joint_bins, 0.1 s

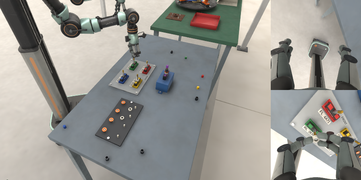R joints 15 -6 83 -11 -97 77, 507 -216 916, 2 -9 -100, 22 -97 9, 9, tips 0 -15 130, 12 11 131, -12 11 131. L joints 19 4 93 4 -111 109, 509 259 994, 0 0 -100, 31 -95 0, 126, tips 0 75 145, 12 -74 147, -12 -74 147. Torso joints 885. Base. Camera 330 -1106 1512, 15 70 -70, 98 -21 0

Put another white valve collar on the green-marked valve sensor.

129 128 123 129 131 129 0 128 128 128 128 128 128 128 128 128 128 128 128 128 128 128 255 128 128 128 128 128 128 128 128 128 128 128 128 128
